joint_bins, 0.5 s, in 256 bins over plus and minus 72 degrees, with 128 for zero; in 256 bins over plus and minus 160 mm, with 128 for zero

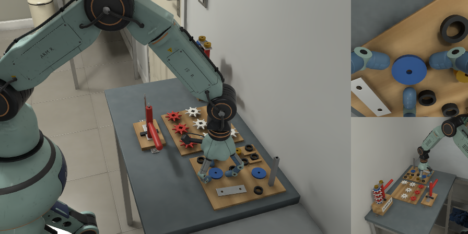R joints 20 40 94 4 39 -54, 490 -188 10, 1 0 -100, 86 51 0, 51, tips 0 -33 134, 29 17 134, -29 17 134. Torso joints 274. Base. Camera 172 -846 771, 23 76 -61, 96 -29 0

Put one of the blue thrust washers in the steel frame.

128 128 128 128 128 128 67 128 132 126 123 125 126 134 124 127 128 128 128 128
